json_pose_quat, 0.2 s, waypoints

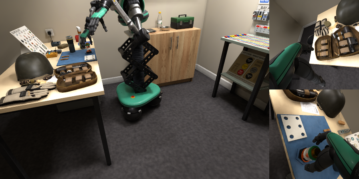R 450 7 841, -5 -7 -100, 75 66 -9, 75, tips 15 1 125, 24 92 125, 7 92 125, -10 40 66, -21 40 59. L 345 478 1031, 0 1 -100, -85 -53 -1, 96, tips 15 12 123, 21 -106 124, 4 -106 125, -12 -107 122, -28 -104 102. Base. Camera 377 1552 1207, -19 -84 -51, -97 25 -5
{"right": {"position": [0.450, 0.007, 0.841], "rotation": [0.009, -0.411, -0.911, 0.043], "gripper": 0.075, "thumb": [0.015, 0.001, 0.125], "index": [0.024, 0.092, 0.125], "middle": [0.007, 0.092, 0.125], "ring": [-0.010, 0.040, 0.066], "little": [-0.021, 0.040, 0.059]}, "left": {"position": [0.345, 0.478, 1.031], "rotation": [0.006, -0.875, 0.484, 0.003], "gripper": 0.096, "thumb": [0.015, 0.012, 0.123], "index": [0.021, -0.106, 0.124], "middle": [0.004, -0.106, 0.125], "ring": [-0.012, -0.107, 0.122], "little": [-0.028, -0.104, 0.102]}, "base": [0.000, 0.000, 0.000]}

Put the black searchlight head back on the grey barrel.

{"right": {"position": [0.457, 0.001, 0.841], "rotation": [0.013, -0.411, -0.911, 0.037], "gripper": 0.076}}
